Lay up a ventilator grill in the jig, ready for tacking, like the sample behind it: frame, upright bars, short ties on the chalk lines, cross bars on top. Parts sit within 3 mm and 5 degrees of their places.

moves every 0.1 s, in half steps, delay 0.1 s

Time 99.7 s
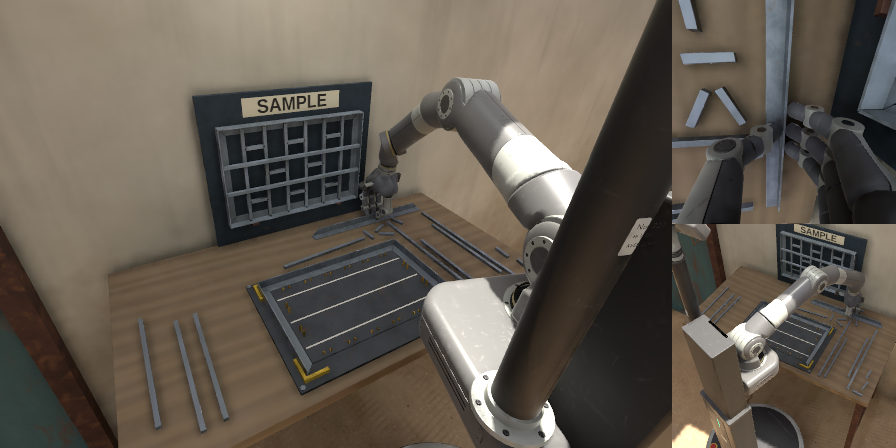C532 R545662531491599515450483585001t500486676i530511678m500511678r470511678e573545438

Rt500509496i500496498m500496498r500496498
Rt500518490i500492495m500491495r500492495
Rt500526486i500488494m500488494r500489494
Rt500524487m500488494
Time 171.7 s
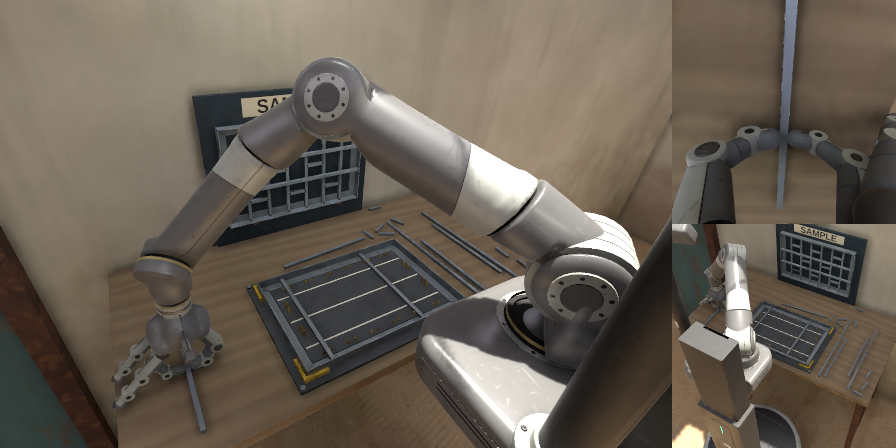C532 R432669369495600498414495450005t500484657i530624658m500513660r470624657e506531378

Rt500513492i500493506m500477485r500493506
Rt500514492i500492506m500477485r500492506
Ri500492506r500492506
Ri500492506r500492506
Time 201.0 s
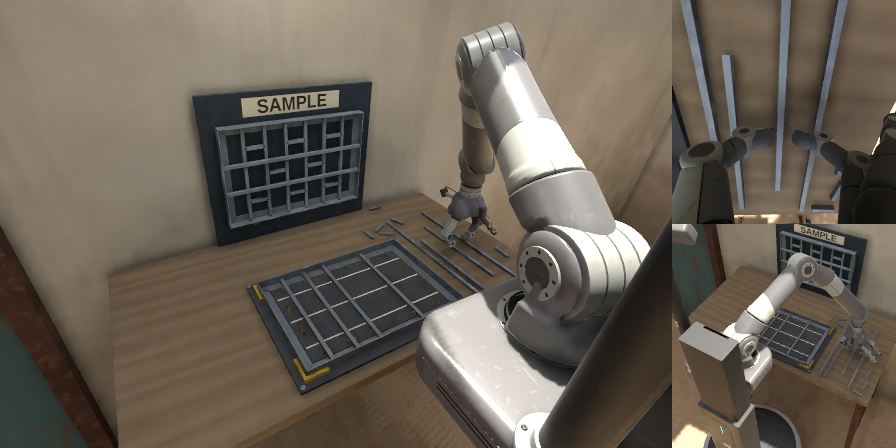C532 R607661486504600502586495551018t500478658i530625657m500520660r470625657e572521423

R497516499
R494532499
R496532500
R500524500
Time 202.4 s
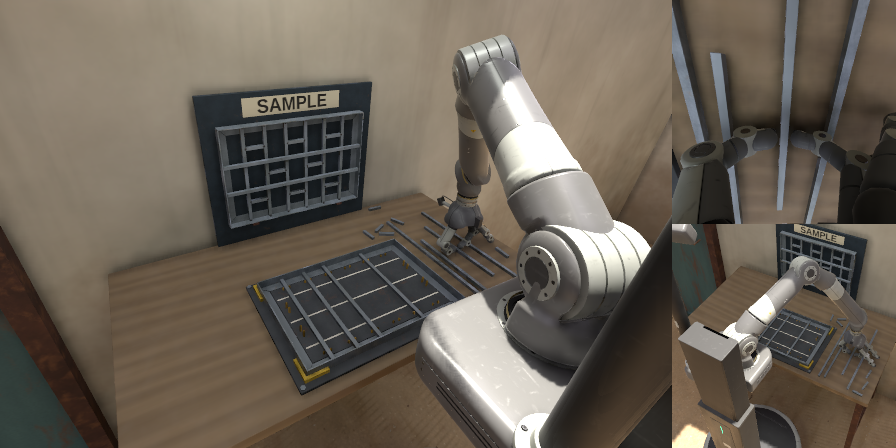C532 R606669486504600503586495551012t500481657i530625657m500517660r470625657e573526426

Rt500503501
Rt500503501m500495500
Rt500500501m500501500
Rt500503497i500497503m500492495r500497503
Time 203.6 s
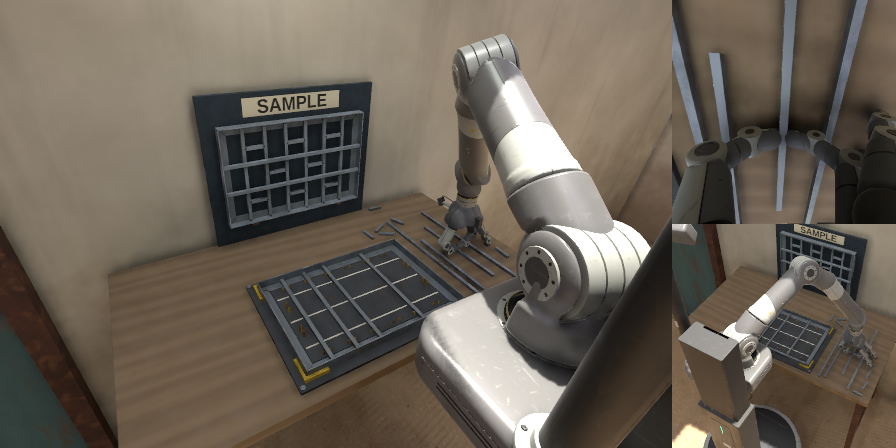C532 R606669486505600504586494551003t500485657i530610668m500511659r470610668e573526426

R499484498i500492505r500492505
R493462493
R474434479500500500500i500493504r500493504
R453418461501500497500
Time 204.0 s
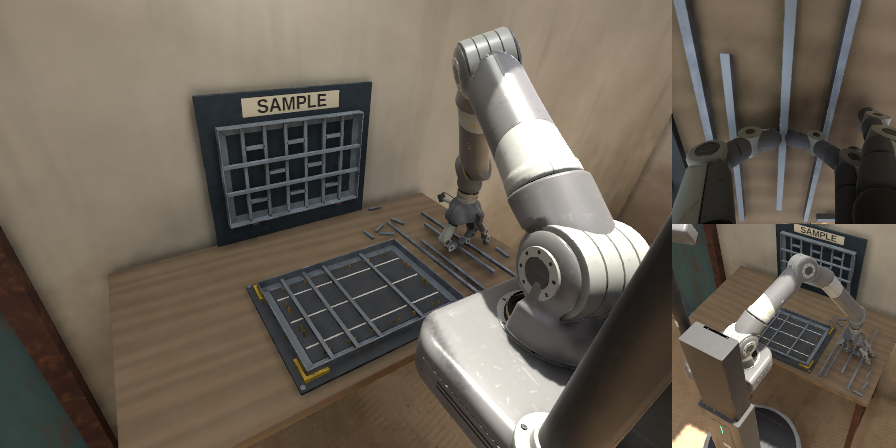C532 R604661484505600504586494551003t500485657i530602673m500511659r470602673e570519421

R432440442501502494500
R416472428500502493500i500497501r500497501
R407492422500500493500
R407498422500500493500
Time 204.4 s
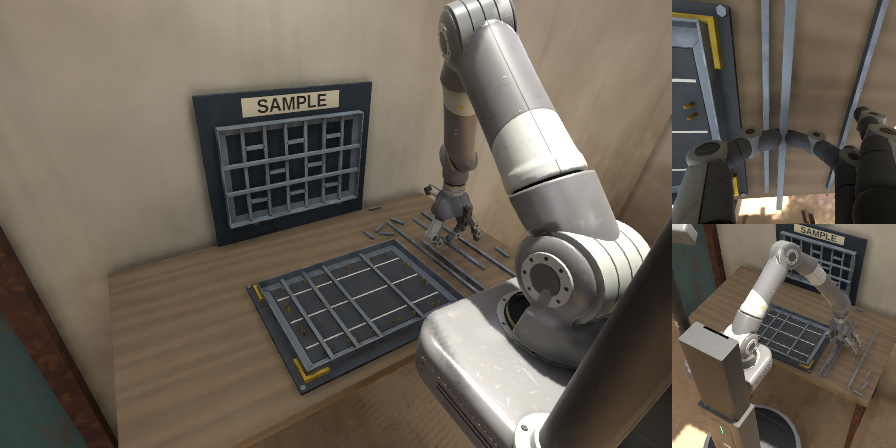C532 R587653469510599505586489550003t500485657i530598675m500511659r470598675e556508408

R409500421500500493500i500497501r500497501
R412502423500500493500
R421506432500500493500
R434510442498500494500
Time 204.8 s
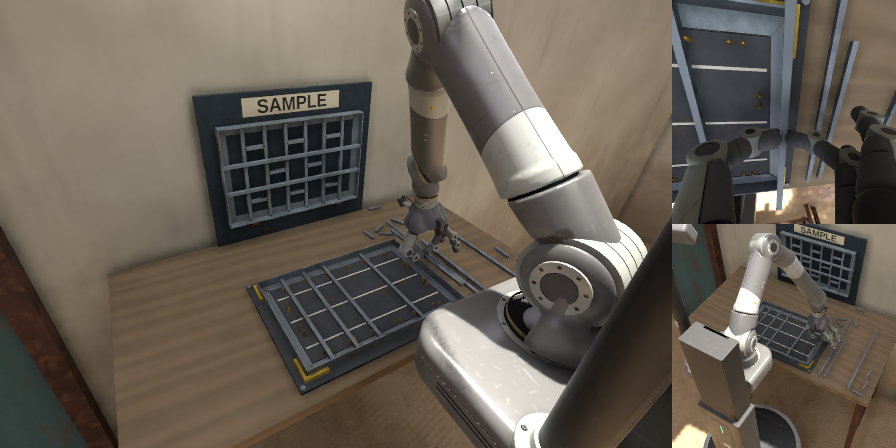C532 R567654453515599506585484550003t500485657i530595676m500511659r470596676e540504395

R455514460498500497500
R476516477
R492512491
hold
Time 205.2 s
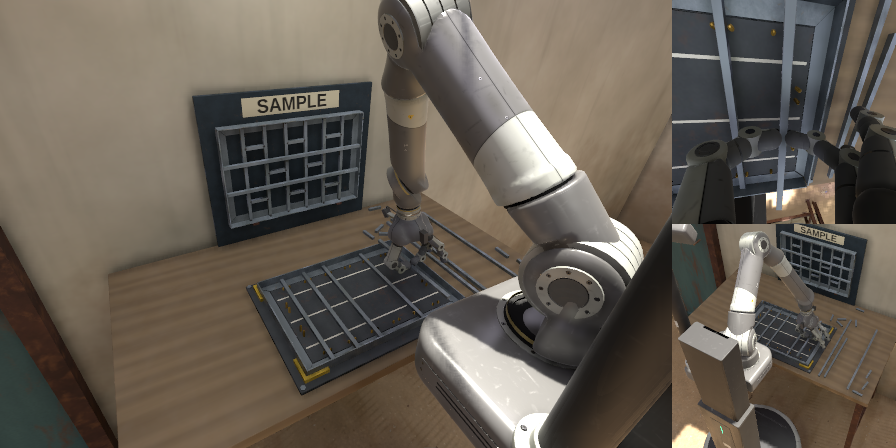C532 R561657447517598506585482550003t500485657i530595676m500511659r470595676e534506391

R498498501
hold
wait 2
R499504498
R499510498
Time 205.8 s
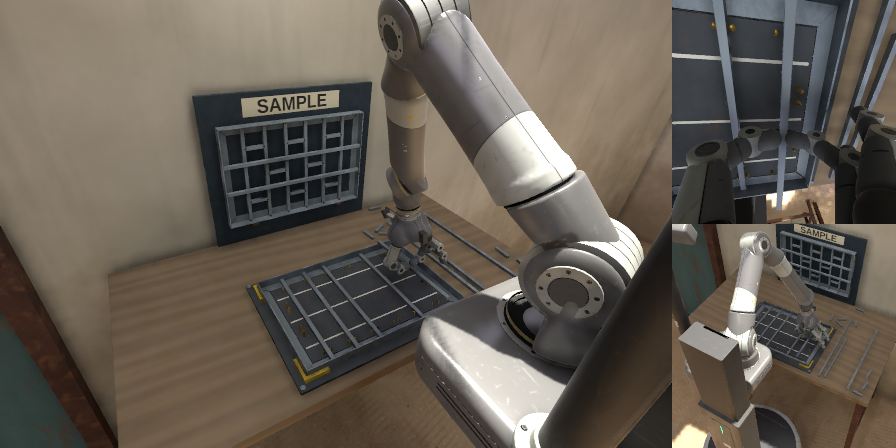C532 R560657447517598505585483550003t500485657i530595676m500511659r470595676e534506391

R499512498
R500514500
R501512502503500501500
R500510504
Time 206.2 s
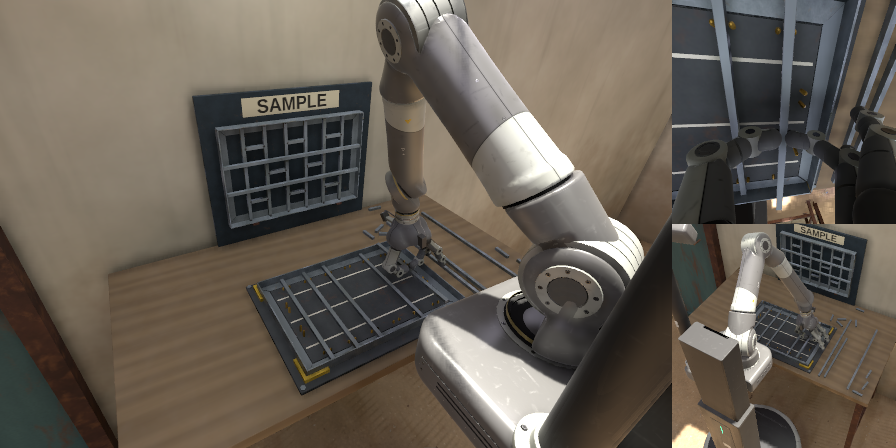C532 R560660447517598506585483550003t500485657i530595676m500511659r470595676e534508393

R498512501503500501500
R498514501504500502500
R502514499
R502512499504500502500
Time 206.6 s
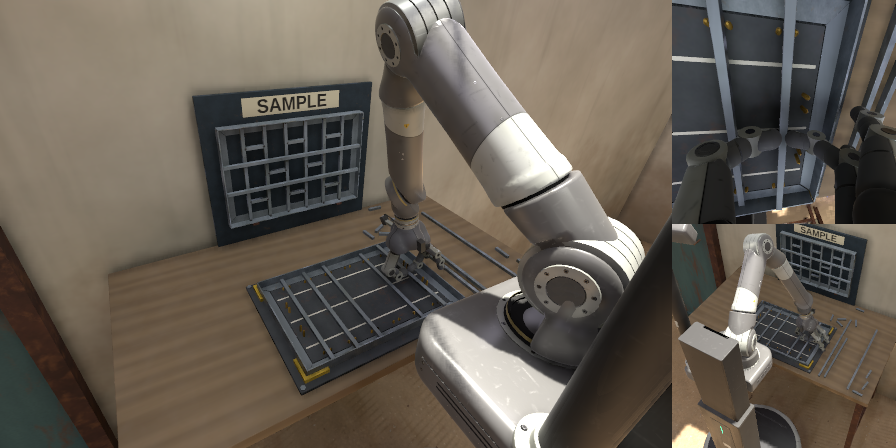C532 R560663447516598508585482550003t500485657i530595676m500511659r470595676e535509396

R501510497
R499506498
R500504500
R501502502
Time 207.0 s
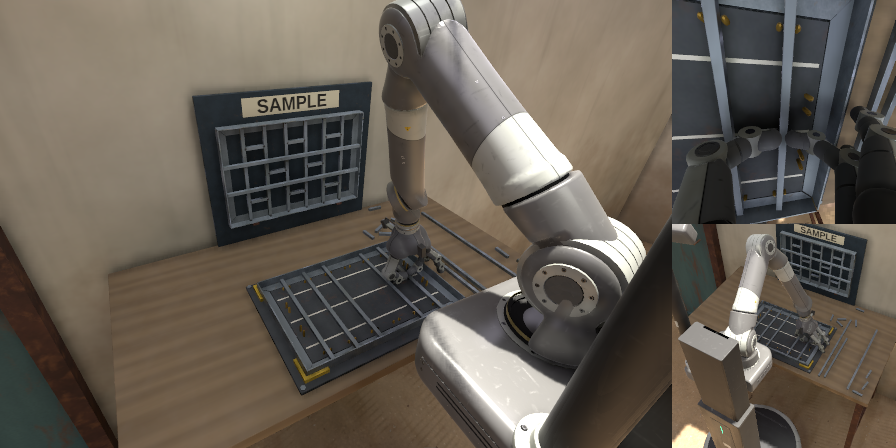C532 R560666447515598509585482549003t500485657i530595676m500511659r470595676e536510397

hold
hold
R500502500t500507496m500488494
Rt500500501m500499500
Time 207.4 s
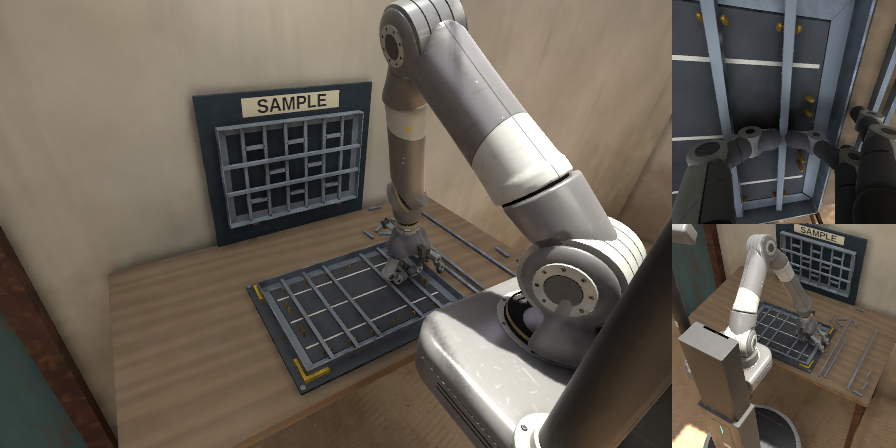C532 R560666447515598509585482549003t500485657i530595676m500511659r470595676e536510397

Rt500498500m500501500
Rt500497500m500502499
Rt500495500m500503499
hold
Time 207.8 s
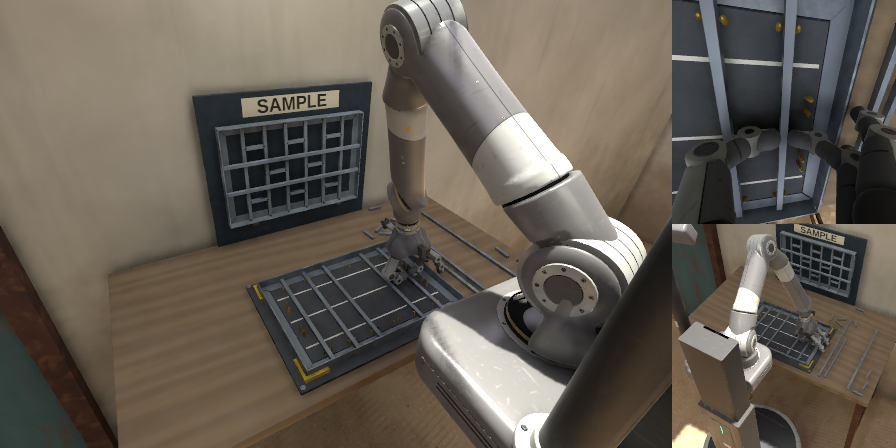C532 R560666447515598509585482549008t500483656i530595676m500514660r470595676e536510397

Rt500496501
Rt500496501
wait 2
Rt500497502
Rt500497502
hold
R499494498t500494502i500513493m500503500r500513493
R499478498500500500500t500494503i500520489r500520489
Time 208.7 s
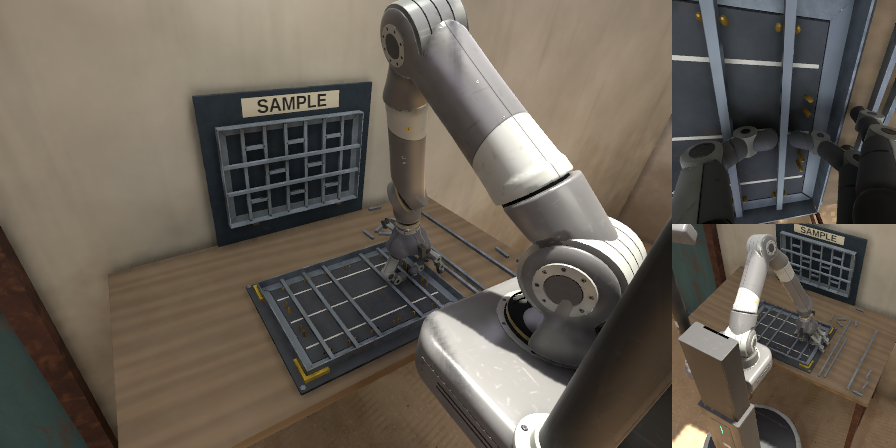C532 R560666447515598509585482549013t500480657i530595676m500516660r470595676e536510397

R506454501495500508500t500495502i500522486r500520488
R516428502489502519500t500501500i500517488r500517488
R527434504482502528500t500503499i500511491r500511491e590450504
R529464505478500533500i500507494e585480529
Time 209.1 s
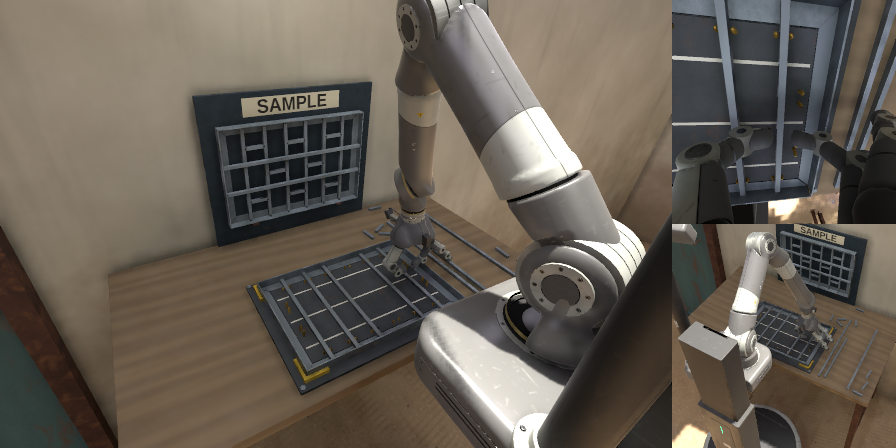C532 R562654447505600504587493550020t500475658i530619662m500519660r470618662e549500395

R525486505478500536500t500502500r500504496e581502548
R526494507479502537500i500502498e578514554
R528498506481502536500
R522502505486500526500
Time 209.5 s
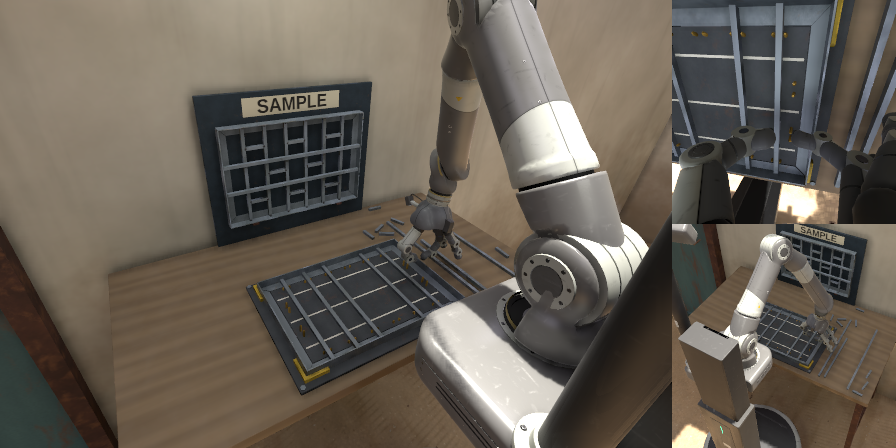C532 R567651448479597489585523548018t500478658i530624657m500519660r470624657e566502406

R514502503489500516500r500501500
hold
R500500500499500503500
hold
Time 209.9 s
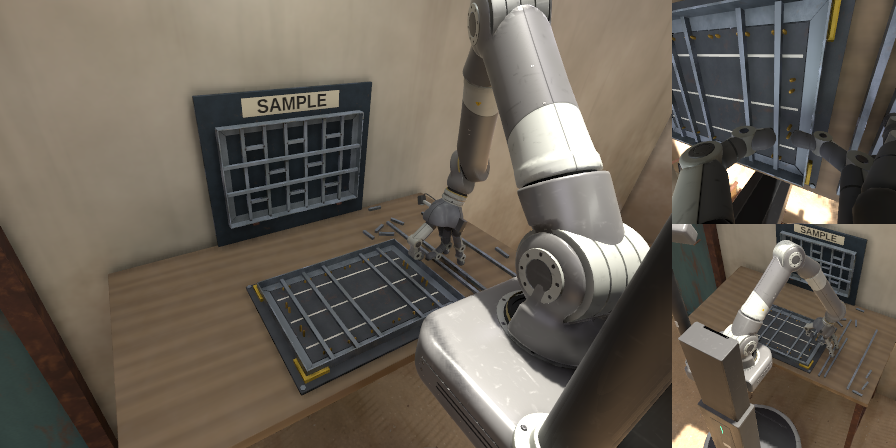C532 R570651449469594483581535546018t500478658i530624657m500519660r470625656e570504409

hold
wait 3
R501502497
hold
hold
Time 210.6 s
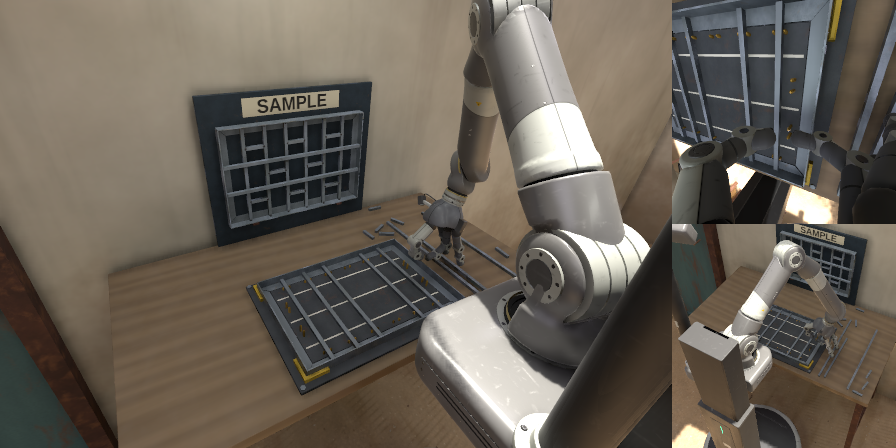C532 R570651448469594483581535546018t500478658i530624657m500519660r470625657e570504409

hold
R498512501
R498524501498502501500
R498526501
R501520502
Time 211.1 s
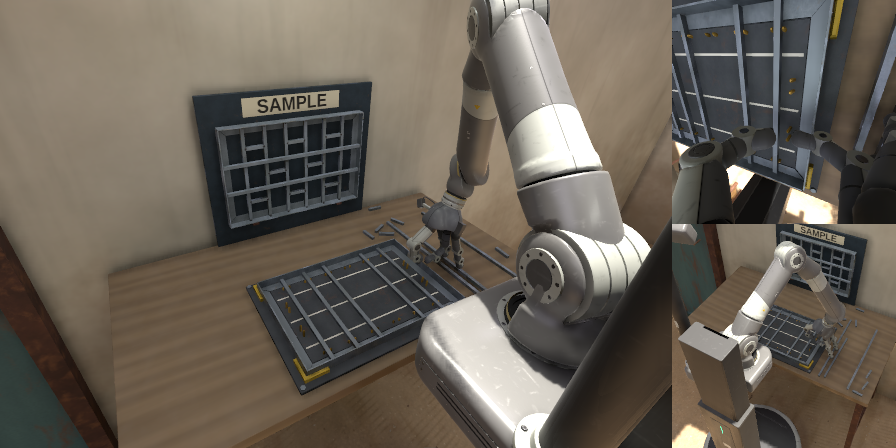C532 R569654448469593482582536545018t500478658i530624657m500519660r470625657e571507412

R503512501
R504508502
R508506505
R512506507r500502498
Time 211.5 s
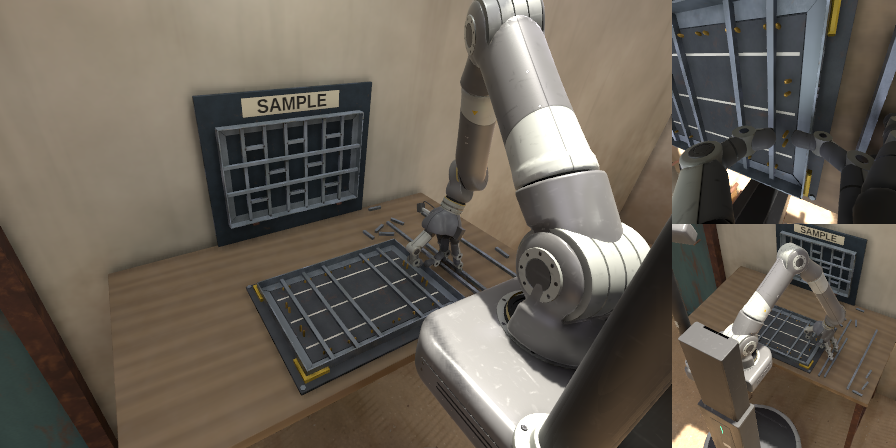C532 R570657449469593483582536545018t500478658i530625657m500519660r470625657e571508413

R521506510r500502498
R529504515
R530502517i500500501
R529502515r500501499
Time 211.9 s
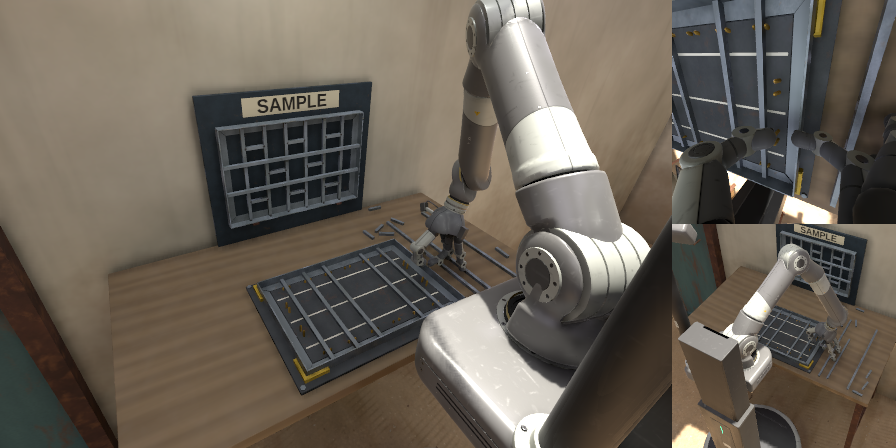C532 R574657451470594483582535546018t500478658i530625656m500519660r470625657e573510415

R524502511i500498502
R516502506i500499501
R507496503i500499501
R500488500r500504496
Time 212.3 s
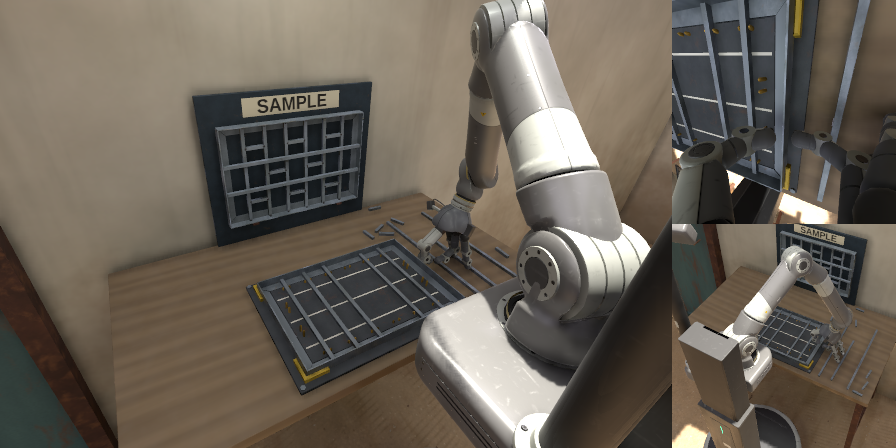C532 R578657453470594483582535546018t500478658i530624658m500519660r470624658e575510416

R500478500r500502498
R499472498i500500499
R499480498i500501499
R500494500i500501499
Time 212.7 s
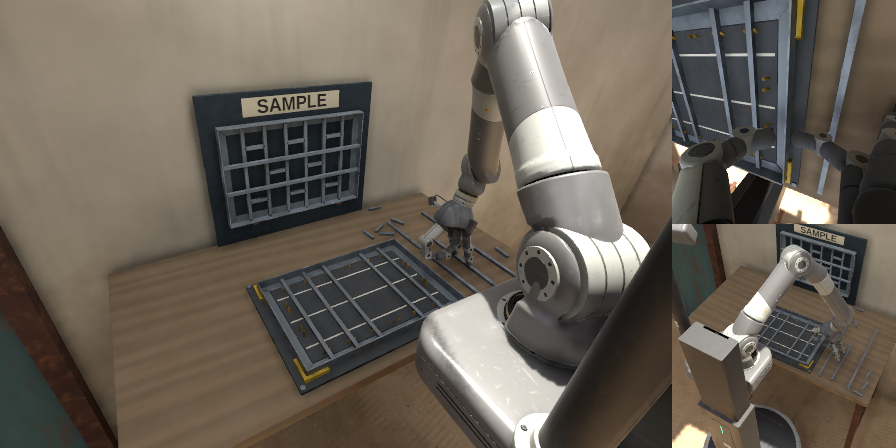C532 R578652453469593483582536545018t500478658i530623658m500519660r470624658e575507413

hold
hold
R514500507504500495500
R531498518507500488500
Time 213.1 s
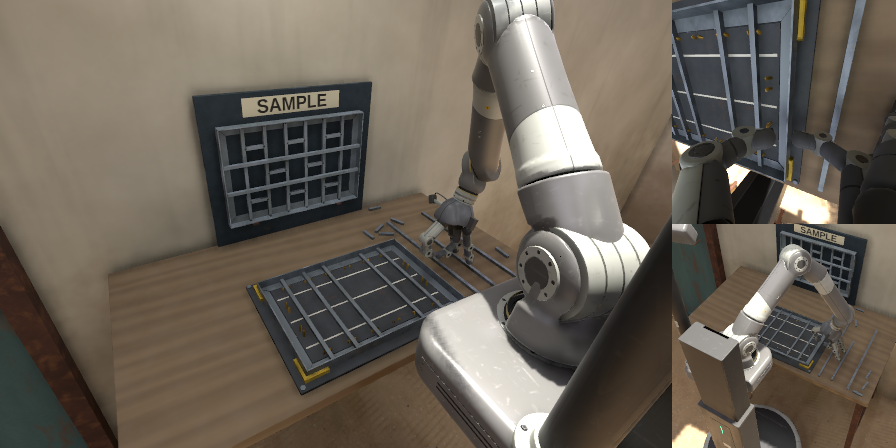C532 R579652454469594483582535545018t500478658i530625657m500519660r470623658e575507413

R556498531510500479500
R576500544515500471500
R584504548518500469500
R582510547518498469500
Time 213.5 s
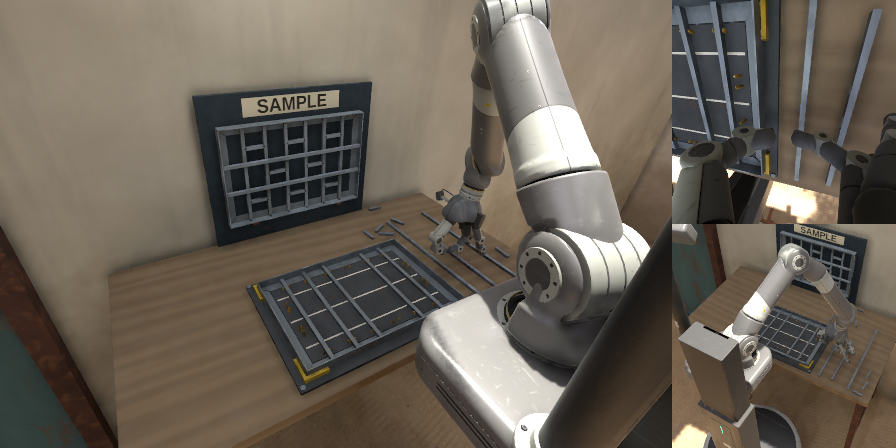C532 R593652462485599492586517548018t500478658i530625657m500519660r470623658e572508413

R571524540516500473500
R553536530512500478500
R531536518507500486500
R512530507
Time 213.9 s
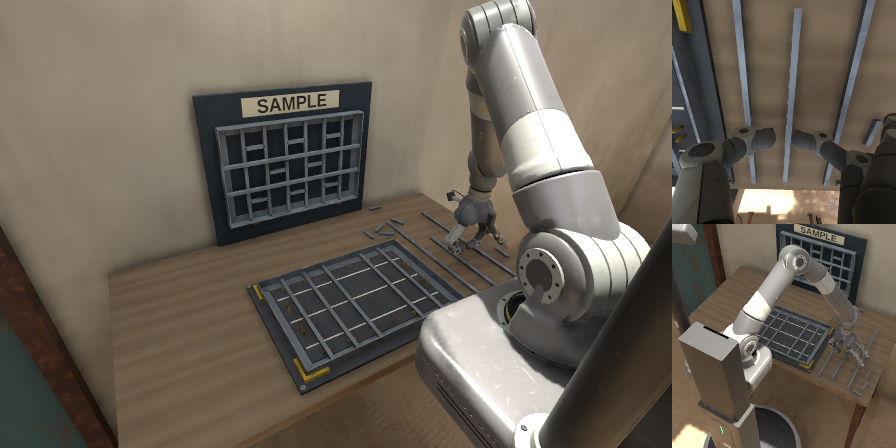C532 R607658470503600501587497549018t500478658i530625657m500519660r470623658e569513417

R503516501
hold
hold
hold
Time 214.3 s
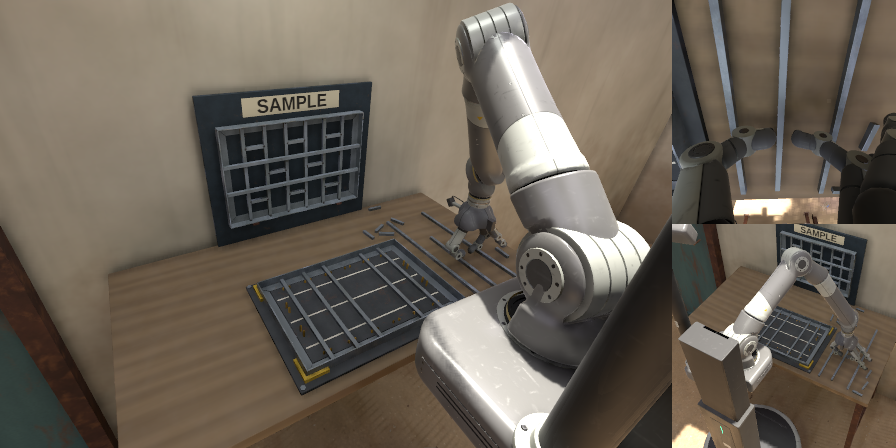C532 R608661470504600502587495549018t500478658i530625657m500519660r470623658e570515418

R498518497
R497534495
R498534497
R500524500
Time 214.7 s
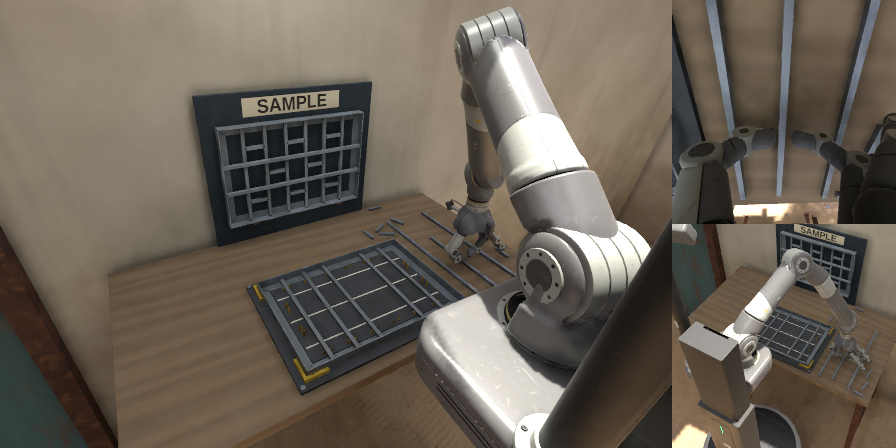C532 R607666470504600502587495549018t500478658i530625657m500519660r470623658e570518420

R500518500
R500514500
R500508500
hold
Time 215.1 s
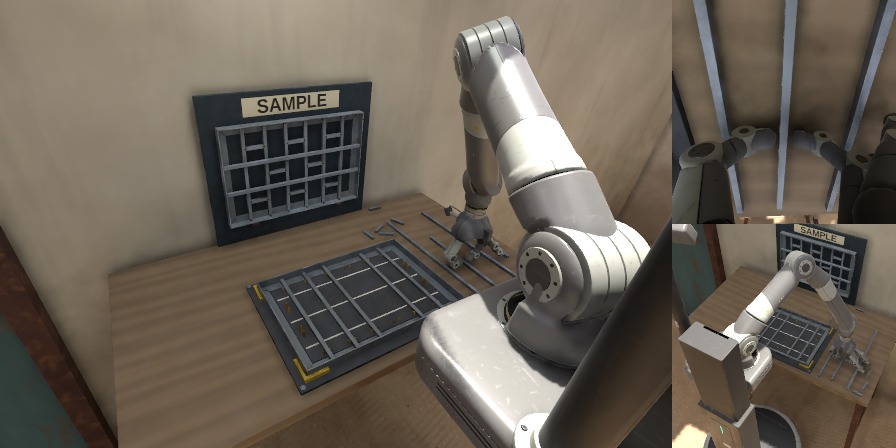C532 R607669470504600502587495549017t500478657i530625657m500519660r470623658e571519422

hold
Rt500503501m500496500r500501499
Rt500504501m500495500
hold
Rt500503501m500495500r500502498
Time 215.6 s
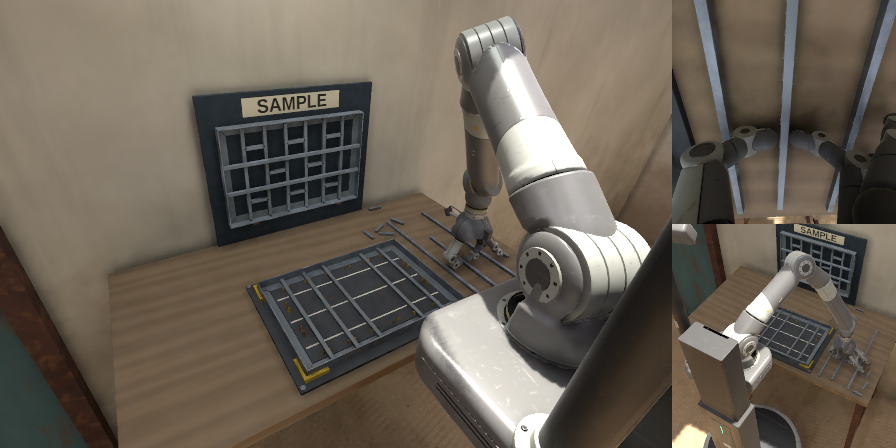C532 R607669470504600502587495549011t500481657i530625657m500516660r470622659e571519422

Rt500503501m500495500
Rm500501500
Rt500498501m500499500
Rt500504498i500496503m500490495r500501499
Rt500509495i500493506m500481489r500497502
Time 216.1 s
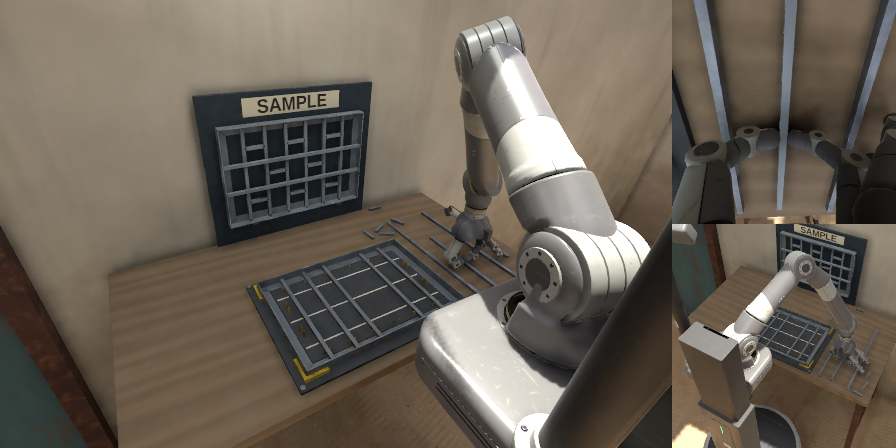C532 R607669470504600502587495549008t500483657i530625657m500514660r470622660e571519422

Rt500513492i500493506m500476484r500494505
Ri500492506m500479485r500492506
Rt500514493i500492506m500478486r500494504
R500502500i500492506r500495504
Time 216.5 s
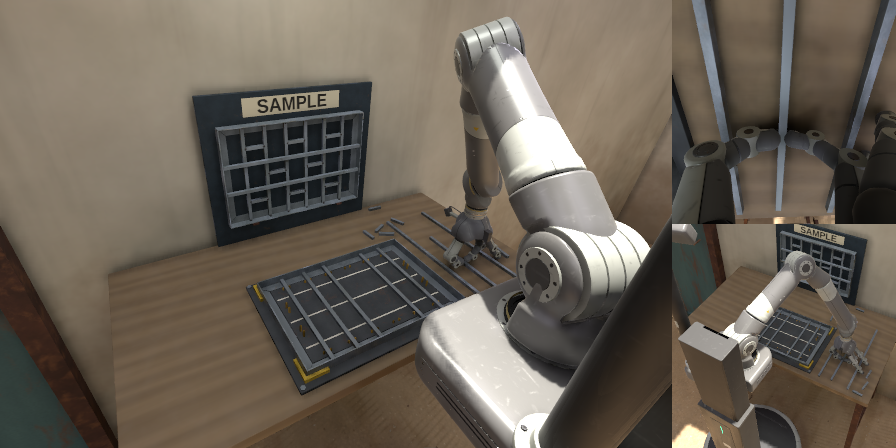C532 R607669470504600503587495549004t500484656i530616664m500511659r470614666e571520422

Ri500492505r500496503
Ri500492505m500477485r500497502
R497500499i500492505r500497502
R496484498i500492505
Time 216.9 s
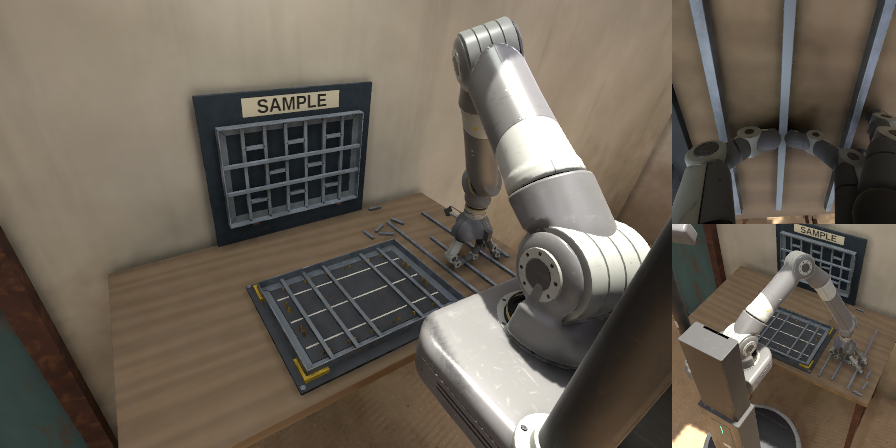C532 R608669470506600503587494549003t500484656i530610668m500511660r470611668e570519421

R494464494
R478436488500500500500t500514492i500492504
R455422474
R425440461501498497500i500494503r500502499
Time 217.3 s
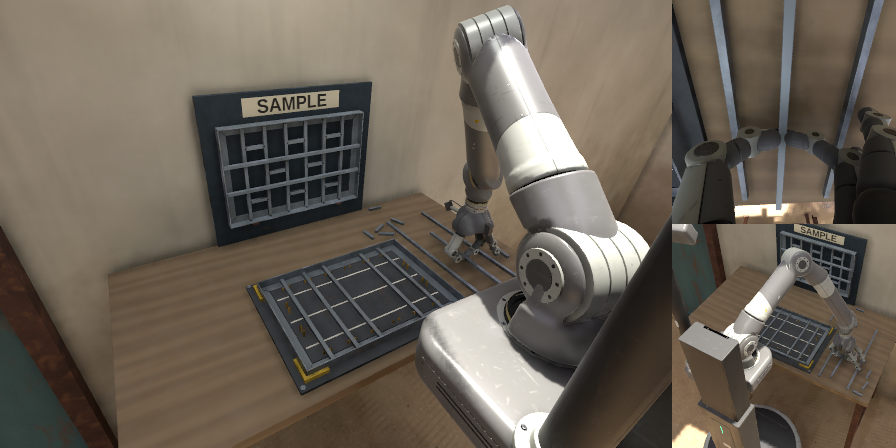C532 R604659468505600503587494549003t500484657i530601673m500511660r470606672e565510413

R405470449500498496500i500495502
R396490446498500494500
R395498444500500496500
R395500444501498494500
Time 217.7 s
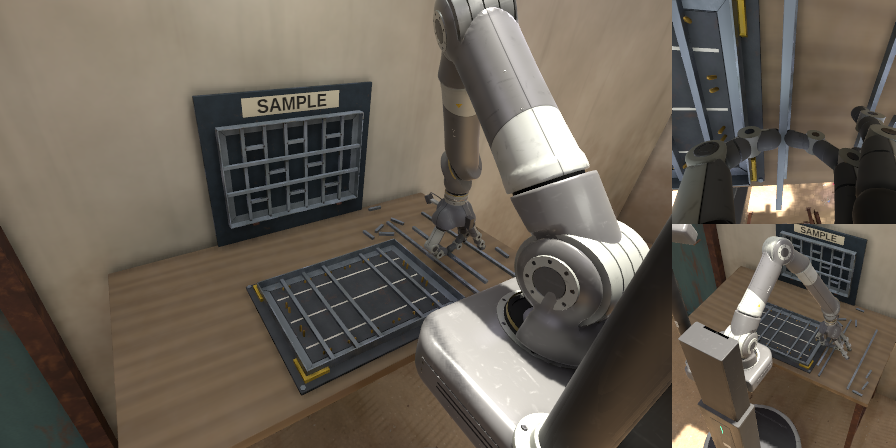C532 R583653457509600504587490549003t500484657i530595676m500511660r470608671e550504400

R398500445501498494500
R396500446500500496500
R396500446500500496500
R398500445500498496500
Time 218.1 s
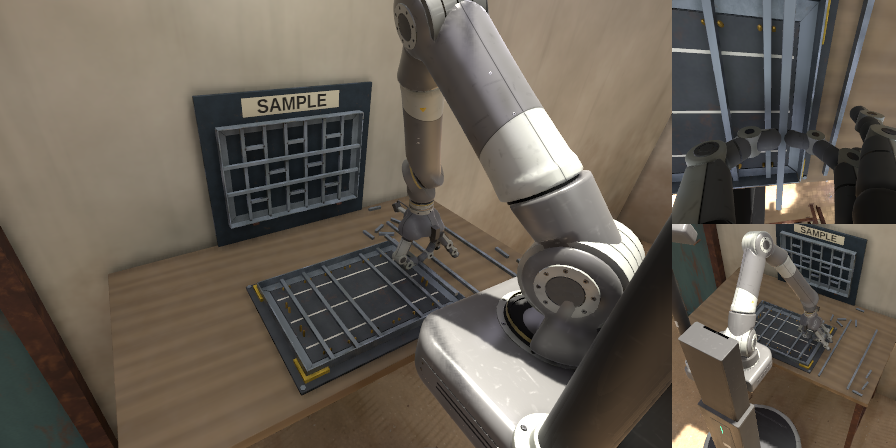C532 R560653445513599505586487549003t500484657i530595676m500511660r470608670e533503386

R399502446500498496500
R411506450500500496500e438518430
R425510461501500497500
R449514473
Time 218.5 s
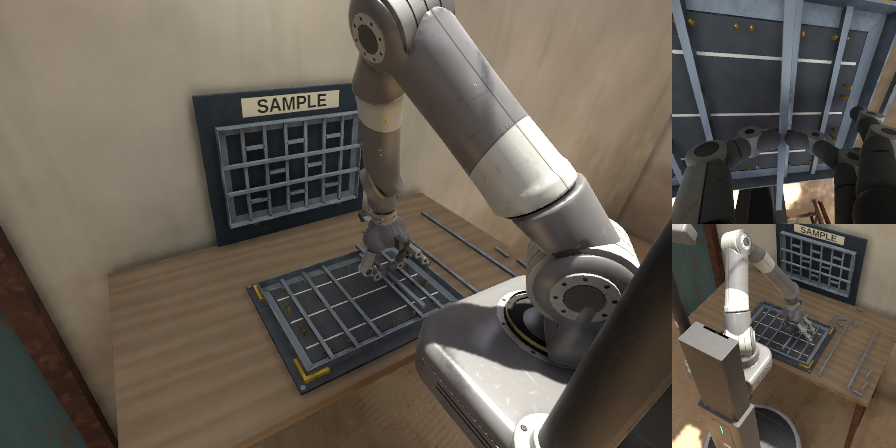C532 R539654433516599505585483550003t500484657i530595676m500511660r470608670e520507371

R471516485500498500500
R490510495
R497502499500500500500
hold
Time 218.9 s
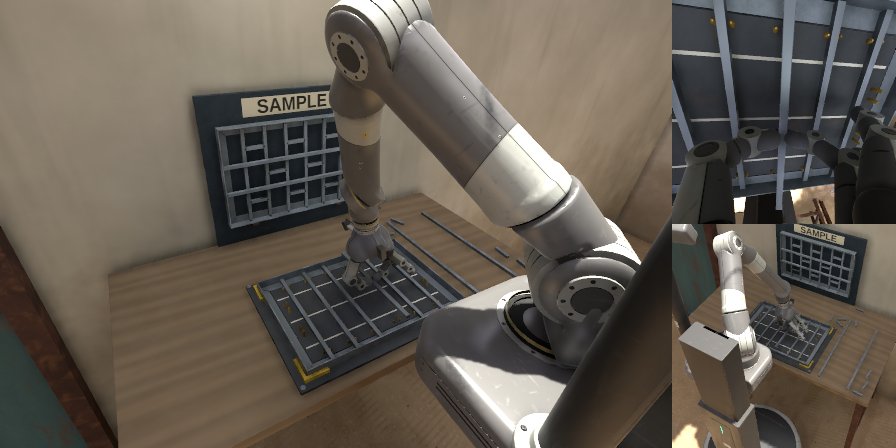C532 R533657430517598506585482550003t500484657i530595676m500511660r470608670e517509369

hold
hold
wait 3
R503498501
hold
